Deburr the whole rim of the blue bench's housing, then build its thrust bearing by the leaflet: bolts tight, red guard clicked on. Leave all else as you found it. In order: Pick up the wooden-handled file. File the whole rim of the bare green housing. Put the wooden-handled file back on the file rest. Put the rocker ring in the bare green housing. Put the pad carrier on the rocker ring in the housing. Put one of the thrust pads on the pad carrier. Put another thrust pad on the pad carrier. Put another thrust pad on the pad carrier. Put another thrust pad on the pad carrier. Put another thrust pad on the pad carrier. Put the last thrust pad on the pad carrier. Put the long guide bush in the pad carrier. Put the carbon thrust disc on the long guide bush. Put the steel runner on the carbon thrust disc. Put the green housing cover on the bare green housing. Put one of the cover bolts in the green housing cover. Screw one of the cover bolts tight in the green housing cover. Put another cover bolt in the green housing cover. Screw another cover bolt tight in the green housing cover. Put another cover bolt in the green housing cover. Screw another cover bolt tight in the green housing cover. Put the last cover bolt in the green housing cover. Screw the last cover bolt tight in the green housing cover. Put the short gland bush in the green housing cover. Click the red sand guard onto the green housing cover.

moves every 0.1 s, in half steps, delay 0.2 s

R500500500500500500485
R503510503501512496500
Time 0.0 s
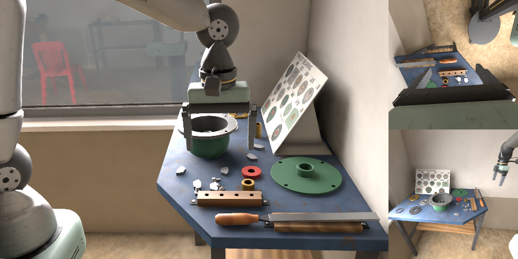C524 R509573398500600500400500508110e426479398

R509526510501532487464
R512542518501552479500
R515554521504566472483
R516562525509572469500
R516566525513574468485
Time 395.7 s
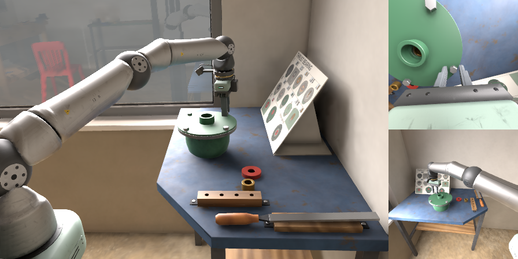C524 R523605526503600502527497596030e457546460

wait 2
R500478500
R501460498500500500503
R504466481500498500500
R505482460500494500507e471440499
R508488428498490500500e459420491
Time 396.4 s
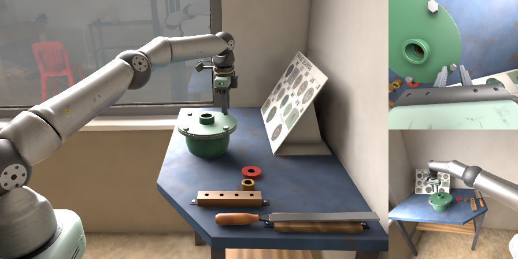C524 R523600525503600503527497596033e457542459

R511496401498488500505e464412478
R514504388498486500500e472418470
R511510389498484500504e484434467
R513516388498484500500e494446465
R514518388498486500500
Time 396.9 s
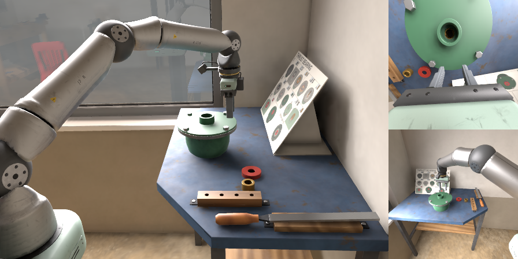C524 R526599501502600502516498599048e448521453

R513520390498486500500
R513526392497484503500
R514534394497484503500
R512540396498486500503
R511550407498488500500
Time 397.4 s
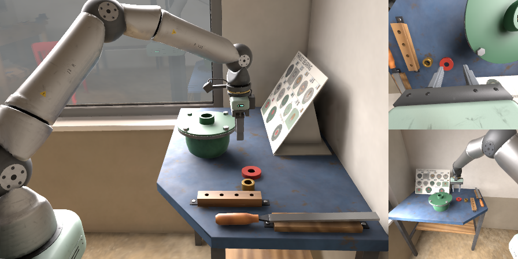C524 R529605471501600501501499600048e451511442

R509556424498490500500
R505552453
R503540477500498500500
R501524494
R500508498
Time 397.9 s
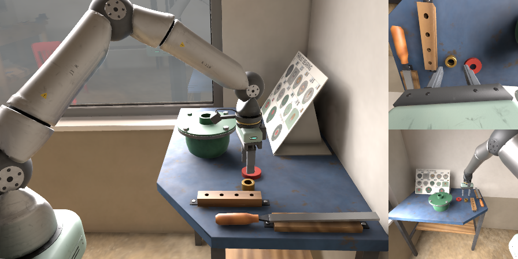C524 R532619451500600500492500600051e457512438

R500498500
hold
hold
hold
hold
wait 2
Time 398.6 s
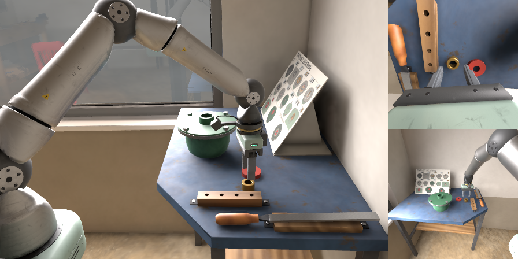C524 R532621450500600500492500600051e457512438

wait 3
R500520500500498500500
R500540498
R500542498
R498530500
R500516500
R500506500
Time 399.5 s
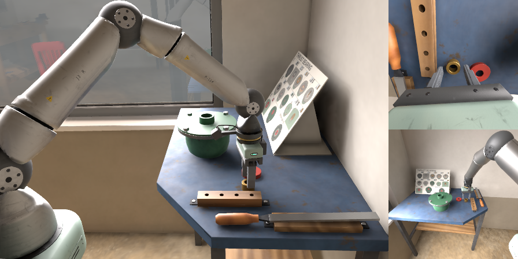C524 R532628450500600500491500600051e460516439

R500500500
R500500500500498500460
R500500500500498500460
R500500500500500500464
hold
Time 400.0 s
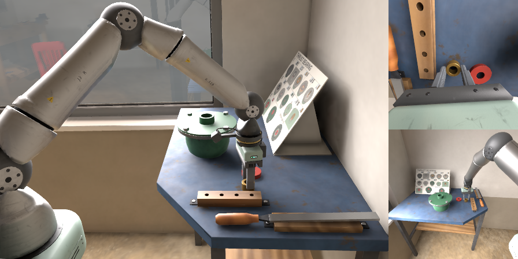C524 R532629450500600500490500599036e460516439

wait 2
R499472502
R498444509
R488424528500496500500e464468502
R479416548500494500500
R469418569500492500500
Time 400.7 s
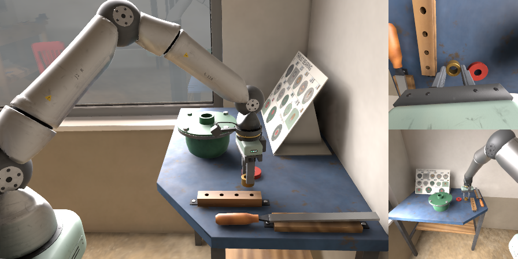C524 R531621451500600500490500599036e456511438

R465430578500490500500
R463442587500488500500
R462448589500488500500
R459454594500488500500
R459458596500488500500
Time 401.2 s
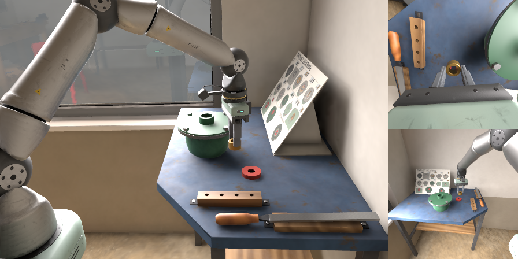C524 R522601472501600500480500598036e444506442

R459464596500488500500
R457472596500488502500
R459480594500488502500
R463488587500488500500
R474502562500492500500
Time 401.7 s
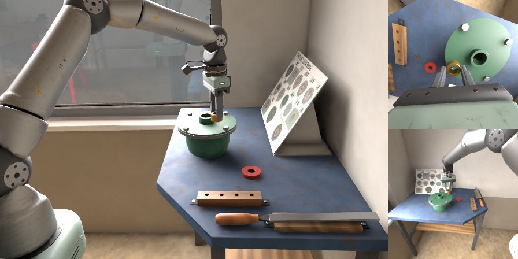C524 R510591499500600500469500595036e439510449

R484512537502494500500
R493510516
R497502505500500500500
R500500500
hold
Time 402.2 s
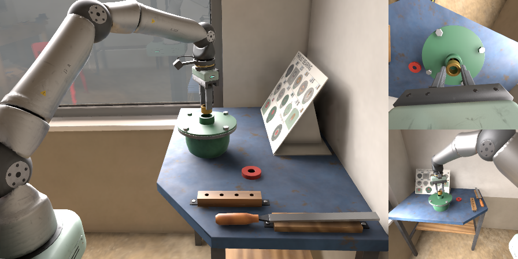C524 R505593511500600500464500593036e438514453

hold
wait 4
R500506498
R500516498
R500522500
R500522500
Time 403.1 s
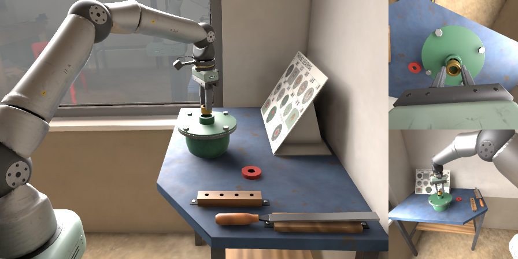C524 R505594511500600500464500593036e438514454

R500522500
R500520500
R500512500
hold
R500500500
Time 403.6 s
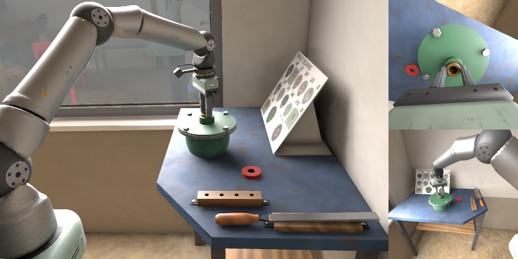C524 R505600511500600500464500593036e439516455

hold
R500500500500500500510
R500500500500500500509
hold
hold
